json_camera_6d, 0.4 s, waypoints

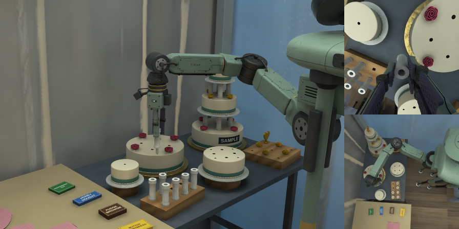R -53 58 1600, -1 96 29, 23 -28 93, 23. Base. Camera 727, 2 -96 -30
{"arm": {"position": [-0.053, 0.058, 1.600], "rotation": [-0.973, -0.079, 0.218, 0.231, -0.279, 0.932], "gripper": 0.023}, "base": [0.000, 0.000, 0.000]}

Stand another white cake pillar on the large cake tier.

{"arm": {"position": [-0.115, 0.007, 1.738], "rotation": [-0.973, -0.085, 0.215, 0.231, -0.282, 0.931], "gripper": 0.022}, "base": [0.000, 0.000, 0.000]}
